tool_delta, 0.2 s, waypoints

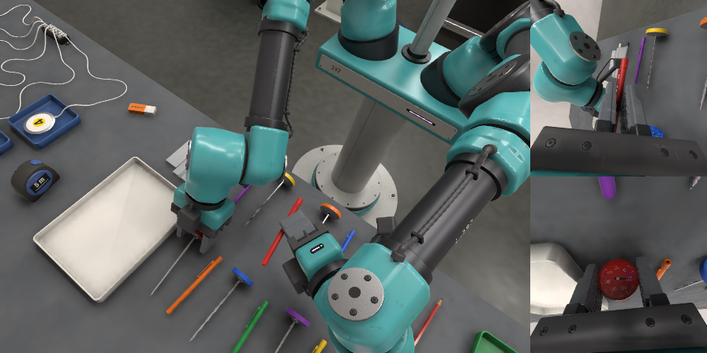R -87 602 243, -20 93 -30, 84 0 -55, 44. L 78 476 210, -36 37 86, 36 90 -24, 10. Camera 624, 6 85 53, 100 -7 0

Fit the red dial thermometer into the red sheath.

R500500496500500500490 L500500500500500500490
